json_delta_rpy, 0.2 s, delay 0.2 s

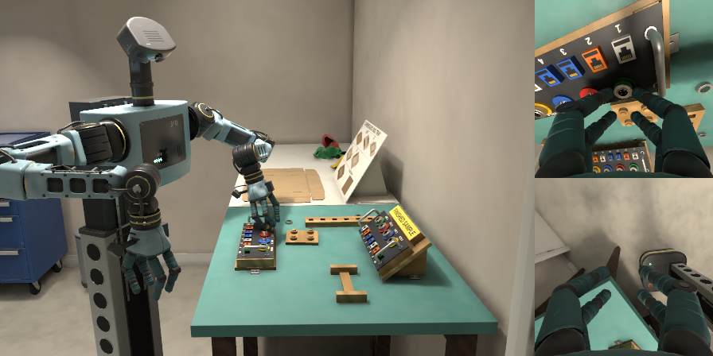R 364 -390 111, 0 0 -100, -99 11 0, 38, tips 18 -27 131, 19 27 131, -19 26 131, -19 -26 131. L 367 164 60, 33 3 -94, -8 100 0, 23, tips 19 18 131, 19 -21 131, -19 -18 131, -19 18 131. Base. Camera 951 -1045 561, -42 87 -26, 90 43 -3

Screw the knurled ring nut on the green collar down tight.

{"left": {"grip": 0.22, "middle": {"middle_x": 0.0, "middle_y": 1.6, "middle_z": 0.0}, "ring": {"ring_x": 0.0, "ring_y": -2.3, "ring_z": 0.0}}}
